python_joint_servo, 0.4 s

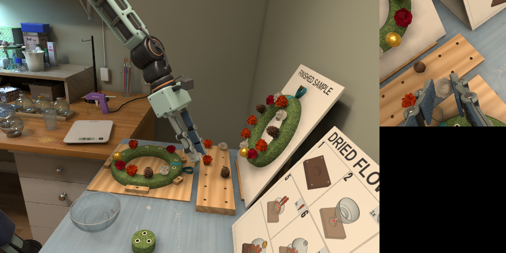R joints -30 45 -29 104 -29 17 -96, 629 -44 82, 40 -39 -83, -70 -71 0, 28. Torso joints 394. Camera 415 -603 410, 30 87 -40, 95 -29 7
arm.servo_j([-0.520, 0.780, -0.502, 1.815, -0.513, 0.296, -1.684])
arm.gripper.move(0.028)
torso.move(0.394)

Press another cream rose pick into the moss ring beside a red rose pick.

arm.servo_j([-0.706, 0.794, -0.556, 1.836, -0.452, 0.348, -1.606])
arm.gripper.move(0.025)
